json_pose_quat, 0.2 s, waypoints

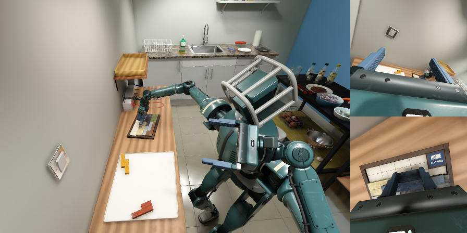R 381 -684 74, 32 -19 -93, -53 -85 -1, 51. L 353 130 537, 75 -66 -7, -59 -71 39, 110. Base. Camera 589 404 880, -34 -72 -60, -91 42 1
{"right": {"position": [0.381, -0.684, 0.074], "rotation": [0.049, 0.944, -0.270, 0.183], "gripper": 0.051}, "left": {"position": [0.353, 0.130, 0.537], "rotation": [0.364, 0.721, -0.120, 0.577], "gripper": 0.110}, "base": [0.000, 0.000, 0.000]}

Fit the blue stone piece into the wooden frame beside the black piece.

{"right": {"position": [0.374, -0.711, 0.065], "rotation": [0.052, 0.945, -0.264, 0.183], "gripper": 0.043}, "left": {"position": [0.353, 0.131, 0.537]}}
